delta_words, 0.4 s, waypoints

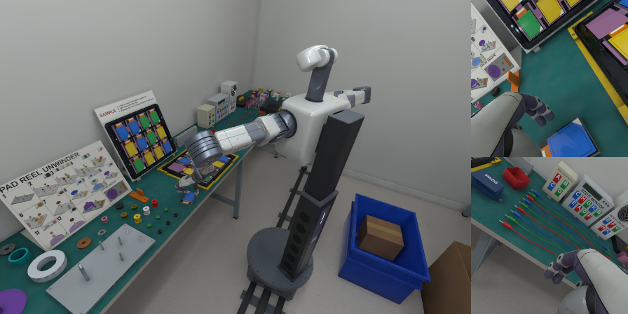R 410 683 1507, 0 100 0, -86 0 51, 64, tips 15 7 125, 24 86 126, 7 86 125, -10 40 66, -21 39 60. L -191 814 865, -2 100 -1, 96 1 -28, 67, tips 15 -6 125, 24 -88 126, 6 -88 125, -10 -40 66, -21 -39 60. Base. Camera 854, 4 55 83, 100 -6 0

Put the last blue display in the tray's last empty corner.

R right 0 open 1t500499500i500500500m500500500r500500499l500500500 L down 29 tipaway 0 open 2t500501500i499499500m500500500r500500499l500500500 B500500500
